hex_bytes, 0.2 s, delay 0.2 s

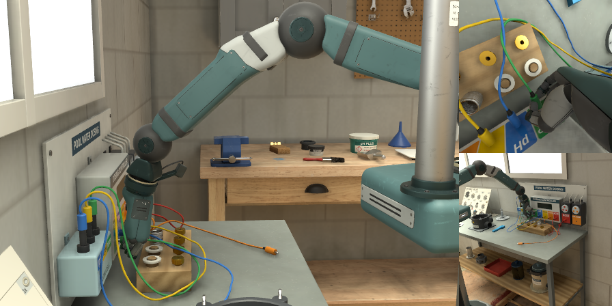R -219 380 1117, -45 65 61, 9 71 -69, 3, tips 17 34 106, 18 59 107, 7 45 62. Base. Camera 463, 0 17 99, 100 0 0

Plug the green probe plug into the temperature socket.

8017FC805800800800FFF80280F8028067E57F8800800800800800800
